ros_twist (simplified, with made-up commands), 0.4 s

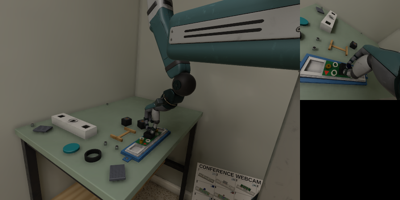R 349 60 859, 2 10 -100, 100 1 2, 8, tips 14 30 124, 15 62 125, 7 44 69. Base. Camera -107 387 1133, 79 -55 -26, -55 -83 8

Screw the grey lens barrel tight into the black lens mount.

twist: {linear: {x: -0.006, y: -0.004, z: -0.003}, angular: {x: 1.03, y: -0.29, z: -1.20}}
gripper: {position: 0.009}
thumb: {thumb_x: -0.004, thumb_y: -0.019, thumb_z: 0.004}
index: {index_x: -0.001, index_y: 0.012, index_z: 0.003}
middle: {middle_x: 0.000, middle_y: 0.000, middle_z: 0.001}
cmd_vel: {linear: {x: 0.000, y: 0.000}, angular: {z: 0.000}}
